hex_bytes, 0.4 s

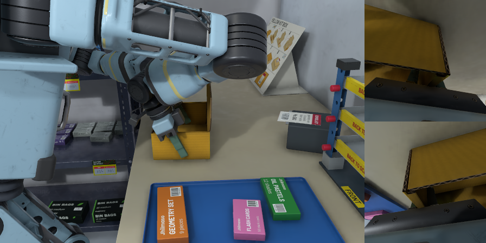R -17 428 787, 41 91 -2, 5 -1 100, 9. L -4 428 1020, 46 89 4, 1 -6 100, 26. Base. Camera 454, -2 40 92, 100 5 0

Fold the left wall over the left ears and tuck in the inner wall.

7ED8087DF800800800F3080B7C37928AA9007FDE04800800800
